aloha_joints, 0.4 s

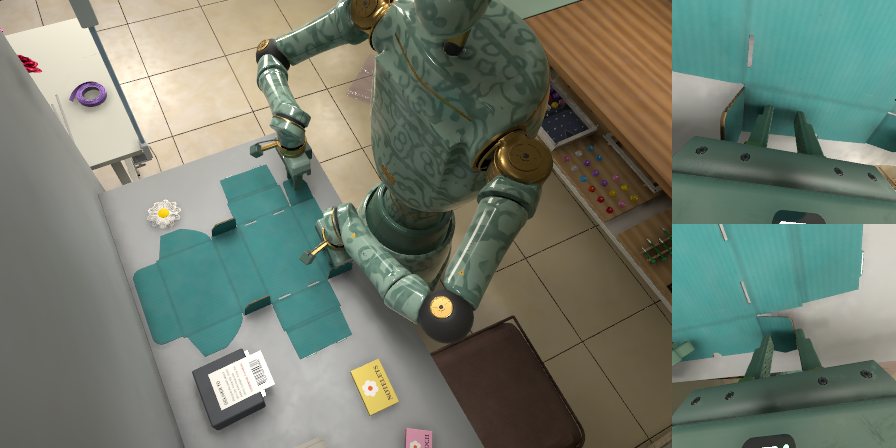R joints 50 35 -60 127 104 -130 127, 359 -118 48, 1 11 -99, -8 -99 -11, 32. L joints 89 34 -108 119 93 -79 107, 377 92 17, 0 -13 -99, -8 -99 13, 30. Torso joints 290. Base. Camera 688 478 1117, -30 -36 -88, -85 51 8
[1.551, 0.597, -1.879, 2.078, 1.620, -1.374, 1.865, 0.28, 0.878, 0.617, -1.052, 2.219, 1.820, -2.264, 2.222, 0.29, 0.290, 0.000, 0.000, 0.000]

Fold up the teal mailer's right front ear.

[1.522, 0.603, -1.878, 2.062, 1.594, -1.345, 1.835, 0.28, 0.978, 0.487, -1.091, 2.178, 1.891, -2.299, 2.343, 0.27, 0.289, 0.000, 0.000, 0.000]
